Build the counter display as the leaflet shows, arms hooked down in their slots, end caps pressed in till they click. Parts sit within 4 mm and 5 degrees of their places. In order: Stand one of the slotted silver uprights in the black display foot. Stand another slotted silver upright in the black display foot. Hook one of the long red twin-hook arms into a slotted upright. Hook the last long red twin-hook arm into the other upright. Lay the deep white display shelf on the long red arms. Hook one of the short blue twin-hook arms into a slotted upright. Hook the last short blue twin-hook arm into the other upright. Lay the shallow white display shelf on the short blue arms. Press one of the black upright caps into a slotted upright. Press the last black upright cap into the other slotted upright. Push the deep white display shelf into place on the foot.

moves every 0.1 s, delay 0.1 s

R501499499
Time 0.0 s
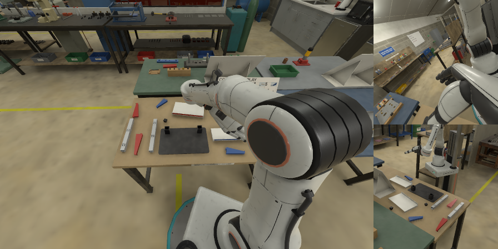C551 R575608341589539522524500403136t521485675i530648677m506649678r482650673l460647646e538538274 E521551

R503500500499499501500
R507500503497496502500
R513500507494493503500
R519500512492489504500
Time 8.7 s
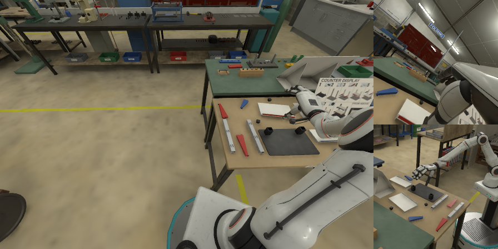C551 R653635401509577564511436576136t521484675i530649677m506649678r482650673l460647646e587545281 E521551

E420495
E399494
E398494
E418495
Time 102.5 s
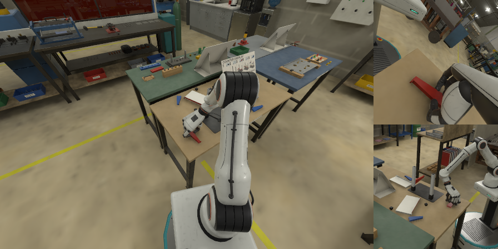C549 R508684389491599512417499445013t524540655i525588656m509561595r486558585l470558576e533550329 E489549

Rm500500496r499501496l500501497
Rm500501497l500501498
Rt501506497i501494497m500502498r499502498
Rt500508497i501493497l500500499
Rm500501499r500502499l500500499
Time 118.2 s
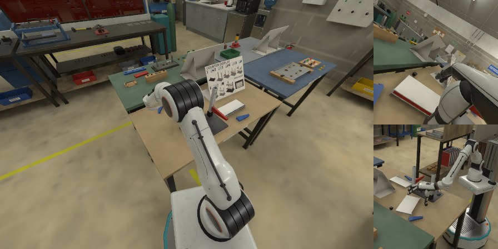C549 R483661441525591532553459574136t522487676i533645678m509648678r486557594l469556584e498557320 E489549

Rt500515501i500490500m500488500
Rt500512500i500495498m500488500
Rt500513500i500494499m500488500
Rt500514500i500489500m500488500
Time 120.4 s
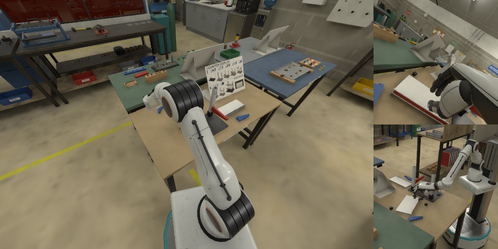C549 R483662441525591532553459574019t522546676i533586677m509586677r486557593l470556584e498557320 E489549

hold
R501501500
hold
R501501499
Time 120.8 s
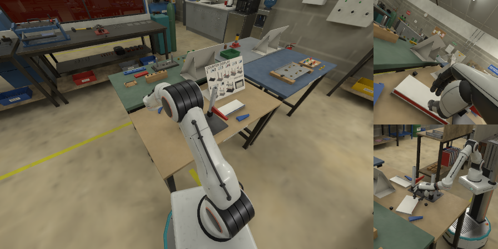C549 R483662441525591532553459574022t522545676i533588678m509588678r486557594l470556585e498557321 E489549

R501501499
R501502499
R501501499
R501502499
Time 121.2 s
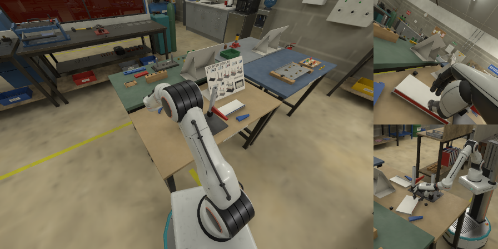C549 R483663441525591532553459574022t522545676i533588678m509588678r486557594l470556585e498558321 E489549

R501502499
R501502500
R501502500
R501503499
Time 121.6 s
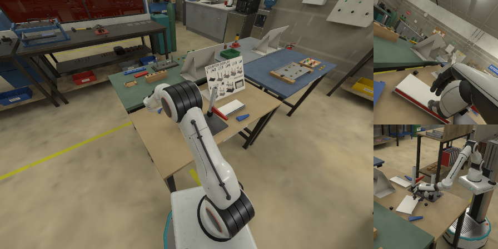C549 R483665441525591532553459574022t522545676i533588678m509588678r486557594l470556585e497558321 E489549

R501502499
R501502499
R501502499
R501502499
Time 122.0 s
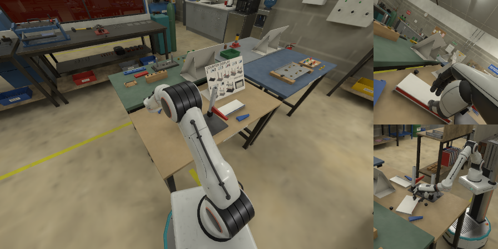C549 R483666441525591532553459574022t522545676i533588678m509588678r486557594l470556585e497559322 E489549

R501502500
R501501500
R501501499
R501501499
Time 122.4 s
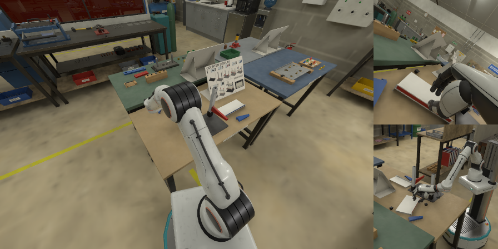C549 R483667441525591532553459574022t522545676i533588678m509588678r486557594l470556585e497560322 E489549

R501502499
hold
R501500499501501500500
R501500499
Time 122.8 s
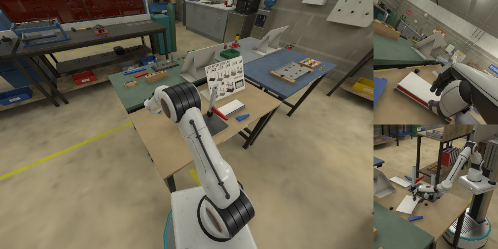C549 R483668441525591533553459574022t522545676i533588678m509588678r486557594l470556585e497560323 E489549

R501501499500500500500
hold
hold
R501500499
hold
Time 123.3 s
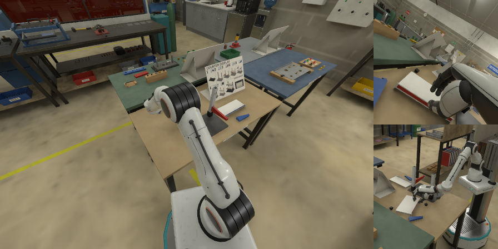C549 R483669441525591533553459574022t522545676i533588678m509588678r486557594l470556585e496560323 E489549

hold
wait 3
R502499500
hold
hold
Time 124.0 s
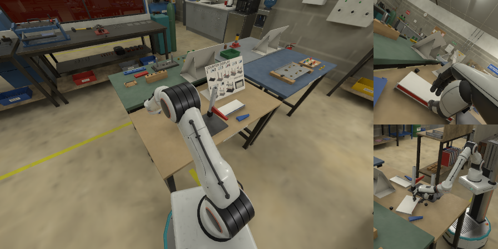C549 R484669441525591533553459574022t522545676i533588678m509588678r486557594l470556585e497560323 E489549

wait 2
R501501500
R502503501500499501500
R502504502
R502503501
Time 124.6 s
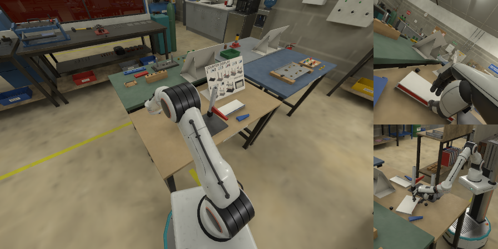C549 R484670441524591533553459574022t522545676i533588678m509588678r486557594l470556585e497561323 E489549

R501503500
R501504499
R501504499
R501504499
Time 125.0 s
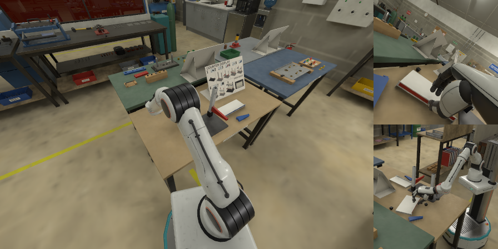C549 R484673442524591533553459574022t522545676i533588678m509588678r486557594l470556585e496562324 E489549

R501504500
R501504500
R501504499
R501504499
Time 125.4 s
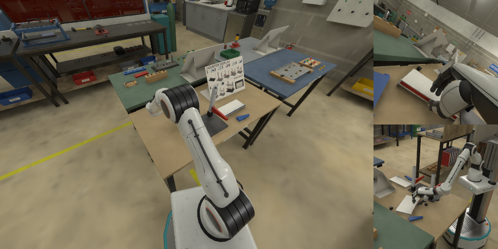C549 R484675442524591533553459574022t522545676i533588678m509588678r486557594l470556585e496563325 E489549

R501504499
R501503499
R501503499
R501504499
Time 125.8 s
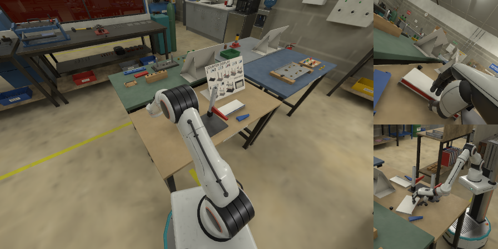C549 R484677442524591533553459574022t522545676i533588678m509588678r486557594l470556585e495564326 E489549

R501504500
R501504499
R501503499
R501502499
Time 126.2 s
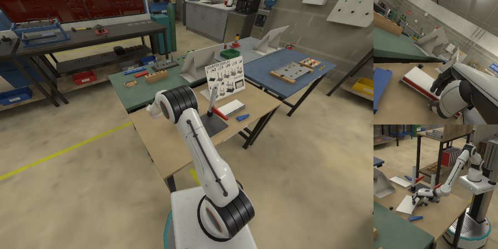C549 R484679441524591533553459574022t522545676i533588678m509588678r486557594l470556585e495565326 E489549

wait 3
Rt500501500
R501499500t500507498i500497499m500497499r500500498l500500499
Rt500501500i501500500m500499500r499500500l501500500
Rt500506498i500496499m500497499r500500498l501500499
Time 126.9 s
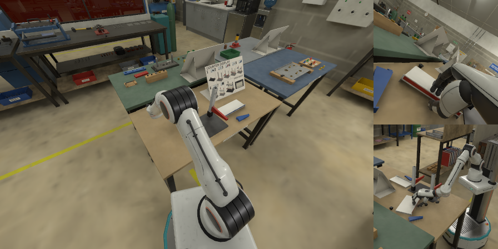C549 R484679442524591533553459574017t522549676i533587678m509587677r486557593l470556584e495566327 E489549

Rt501512496i499494498m500494497r500500496l501500496
Rt501517495i498491498m499492497
Rr500500496l501501496
R501499500t501507498r500501496l501501496
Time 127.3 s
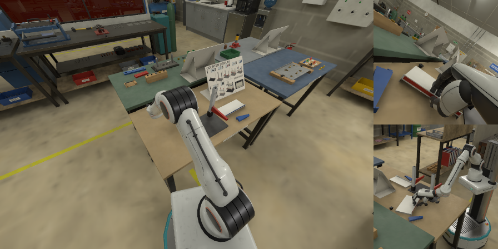C549 R484679442524591533553459574000t522559673i532580676m508580675r486557589l470556580e495566327 E489549

Rt502514494i499493497m500493497r500501496
Rt503524489i499489495m500489494r500501496l500501497
Rt503523490m500489495r500501496l500501497
Rt503523490i498488496m499488495r500501496l500501497
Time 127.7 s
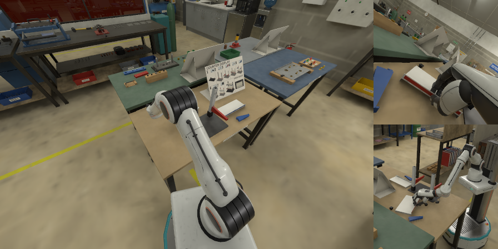C549 R484679442524591533553459574000t522561672i533579675m509579675r486558584l470557576e495566327 E489549

Rt503523490m499487495l500501497
Rt503524490i498487495r499502498
R501499499t503525490i498486495m499486494l500501499
hold
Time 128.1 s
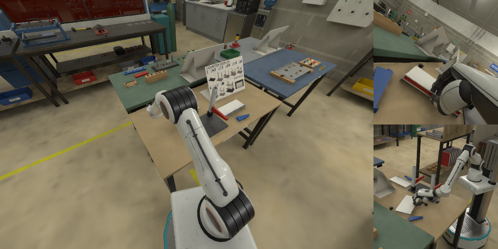C549 R484679442524591533553460574000t523561673i533578676m509579676r486559580l469559573e495566327 E489549

R501497500499500501500t503526488r500502499
R502495500497500502500
R503492500495501503500
R504487499493501504500t503527488i497484494m499484492
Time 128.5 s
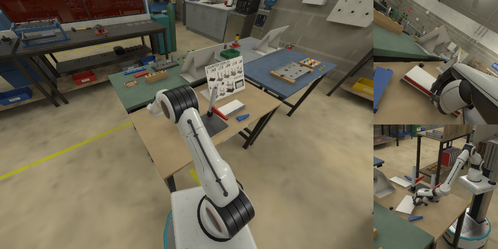C549 R484678441522593528554464576000t523561673i533578677m509579676r486561580l469559572e496564326 E489549

R504484499491501506500
R503480500489501508500
R502478500488501508500
R501477501488500509500
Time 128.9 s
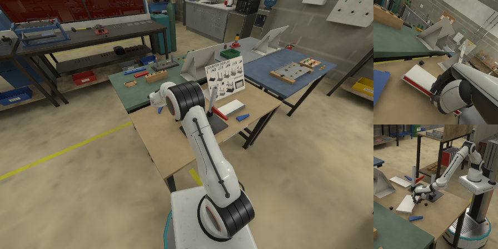C549 R485672441512598513558482579000t523561674i533578677m509578676r486561580l469559572e501560325 E489549

R501479500488500509500
R501479501488500509500
R501480501487500510500
R501482501487500510500
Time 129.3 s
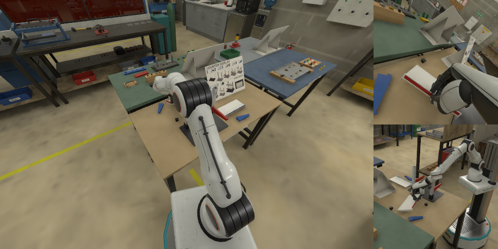C549 R484664440498600494559506580000t523561674i533578677m509578676r486561580l469559572e506558326 E489549

R501483500488500509500
R501484500488500509500
R501485501488500509500
R501486501488499509500
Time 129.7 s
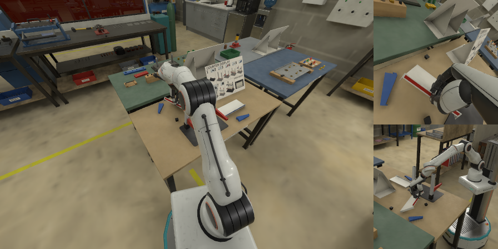C549 R483658440484596476557528577000t523561674i533578677m509578676r486561580l469559572e510563331 E489549

R500486499489499509500
R500485498490500508500
R498483496491500507500
R498483495493499506500
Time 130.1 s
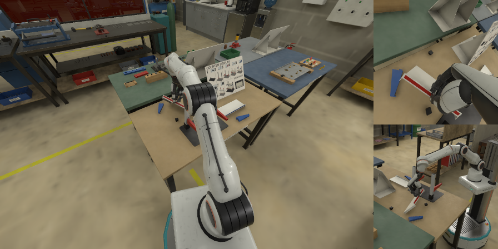C549 R481652439473589462553546571000t523561674i533578677m509579677r486561580l469559572e512569337 E489549

R498484495496499504500
R499486496498500502500
R499488496
R499491497
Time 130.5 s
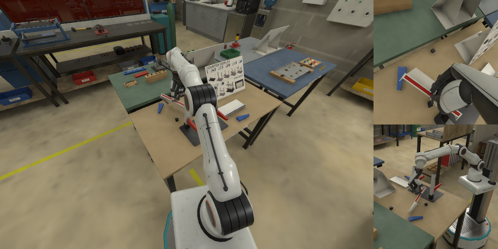C549 R480647437470586458550552570000t523561674i533579678m509579677r486561580l469559572e513570337 E489549

R500494498500500500500
hold
hold
hold
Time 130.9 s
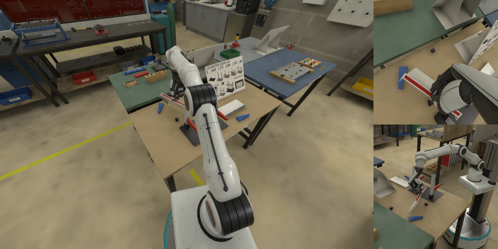C549 R480646436470585458550552569000t523561674i533579678m509579677r486561580l469559572e513570337 E489549

R499496498
R495494496
R490491493501501501500
R487488490
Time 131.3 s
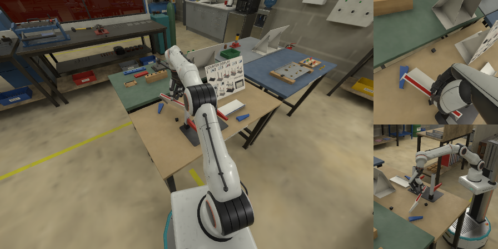C549 R477645435469585458550552569000t523561674i533579678m509579677r486561580l469559572e512568336 E489549

R484485487501501502500
R481484483501501502500
R479482478500500503500t503526488i496483492m499483491
R477480473499500503500
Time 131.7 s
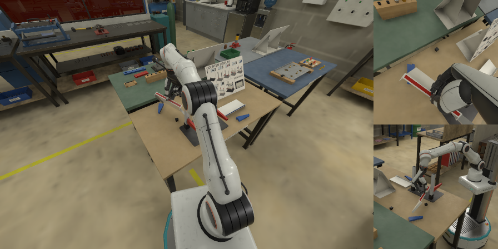C549 R468639428465584459549554569000t523561674i533579678m509579677r486561580l469559572e511561330 E489549

R480479470499499502500
R482480468499498502500
R486480466499497502500
R491480465500496501500
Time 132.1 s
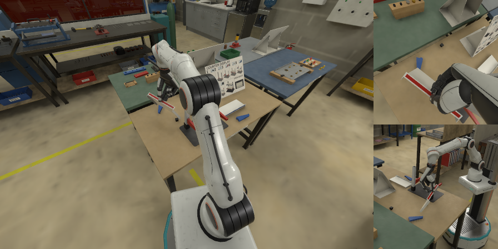C549 R460631415463583457546556569000t523562674i532580677m510578677r486561580l469559572e510551320 E489549

R497480464500495500500
R502480463500494499500
R508480465499493499500
R513479466499492499500
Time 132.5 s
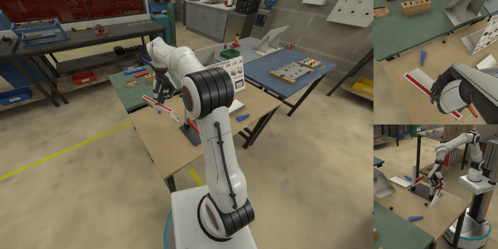C549 R459624399467583455540556573000t523562673i532580677m510578677r486561580l469559572e514541307 E489549

R518479469500491499500
R522479470500489499500
R526481474499489499500
R529482476499488499500
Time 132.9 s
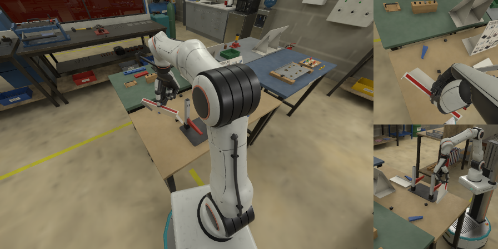C549 R468616386474583450529555578000t523562673i532580677m510578677r486561580l469559572e520534295 E489549

R531483479499487499500t502525489
R532485483498487500500
R534489487498487500500
R535491490498486500500
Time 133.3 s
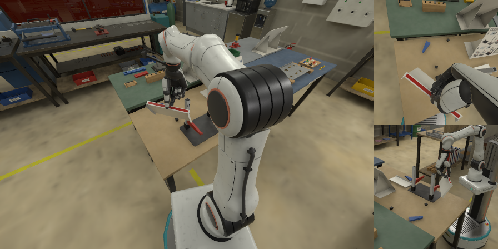C549 R481611378484582445514557581000t523562674i532580677m510578677r486561580l469559572e525531287 E489549

R536494491498486500500
R537496494499486500500
R537498498499487500500
R537499501499487499500
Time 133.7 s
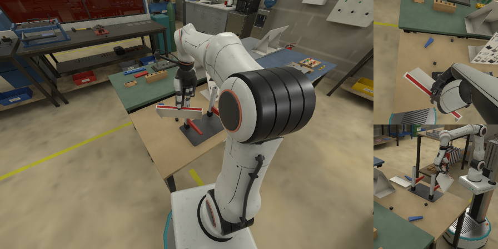C549 R497610374495581441497559581000t523562674i532580677m510578677r486561580l469559572e528530285 E489549

R537501503499487499500
R536501506499486499500
R535501509499486499500
R534501511500487499500
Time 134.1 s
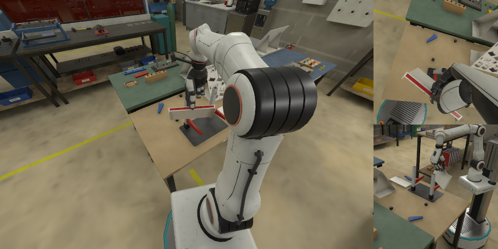C549 R513611377508580440481560577000t523562674i532580677m510578677r486561580l469559572e530531288 E489549

R533501514501487499500
R531501517501487499500
R528502520501487499500
R525503522501488499500
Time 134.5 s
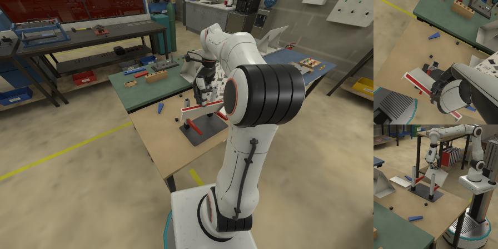C549 R528613384521580443467560572000t523562674i532580677m510578677r486561580l469559572e532534296 E489549

R521503523502489499500m498483490
R518503522502490500500
R513502518502492501500
R509502515502494501500
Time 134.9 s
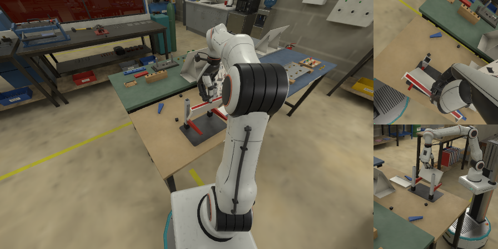C549 R536615394529580448456559567000t523562674i532580677m510578676r486561580l469559572e534538305 E489549

R505501511502496500500
R503501508502497500500
hold
hold
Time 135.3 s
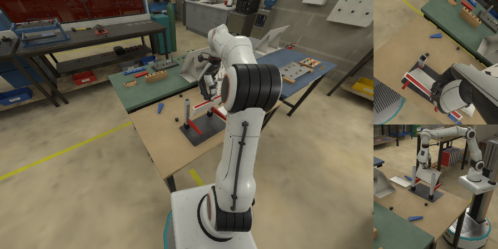C549 R538617398531581451453558566000t523562674i532580677m510578676r486561580l469559572e534539308 E489549

R500497499
hold
hold
hold
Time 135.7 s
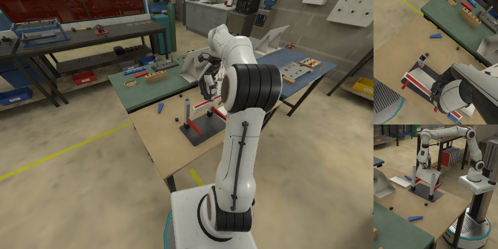C549 R538617398531581451453558566000t523562674i532580677m510578676r486561580l469559572e534539308 E489549

hold
R499498499
hold
Rt501524489m498482490
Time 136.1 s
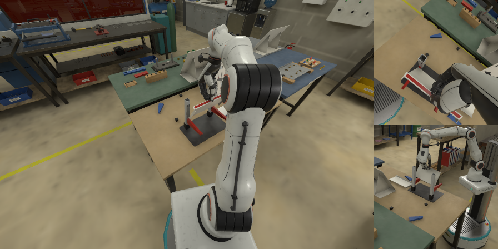C549 R538617398531581451453558566000t523562674i532580677m510578676r486561580l469559572e534539308 E489549

hold
hold
R500498499501500501500
R500499499501499501500
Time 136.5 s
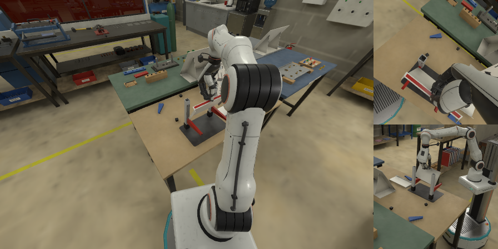C549 R538617398531581451453558566000t523562674i532580677m510578676r486561580l469559572e534539307 E489549

R500500499500499501500
R500501500500499502500
R500501500500498502500
R500501500500498502500
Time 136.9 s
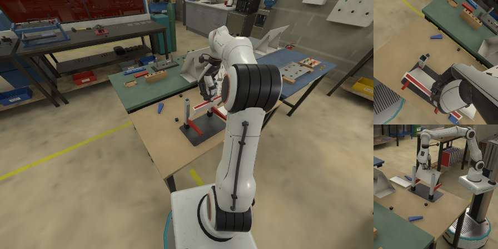C549 R538618398531582451450557565000t523562674i532580677m510578676r486561580l469559572e534539308 E489549

R500501500500499502500
R500501500500499502500
R500500500
R500499499
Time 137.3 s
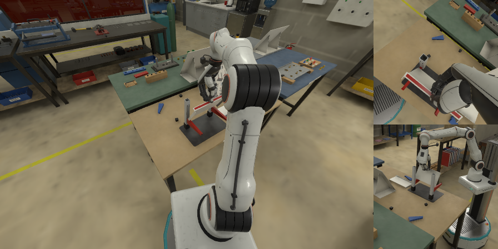C549 R538620399530582451448557564000t523562674i532580677m510578676r486561580l469559572e535540309 E489549

R500498499
hold
hold
R500498499500499501500
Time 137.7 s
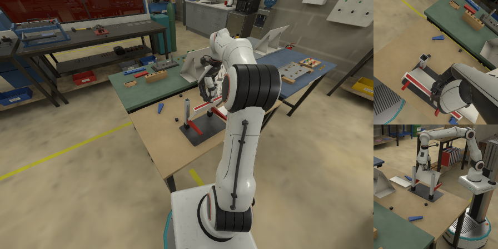C549 R538620399530582451448557564000t523562674i532580677m510578676r486561580l469559572e535540309 E489549

R500499499
R501500499
R501500499501500501500
R501501498
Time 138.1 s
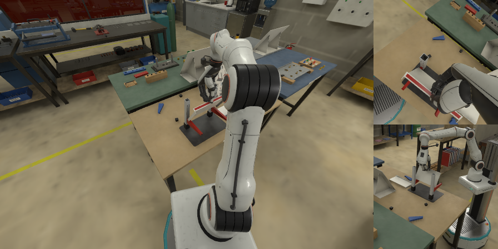C549 R538621398529582451447556563000t523562674i532580677m510578676r486561580l469559572e535540309 E489549

R501501498502500502500
R502502497503500503500
R504503495504499503500
R505504493506499504500
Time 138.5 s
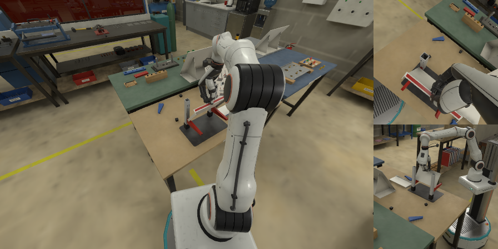C549 R539623397527585454445553565000t523562674i532580677m510578676r486561580l469559572e536539306 E489549

R505504491507499506500
R506504489509500507500
R507506488511500508500
R508507486511500509500
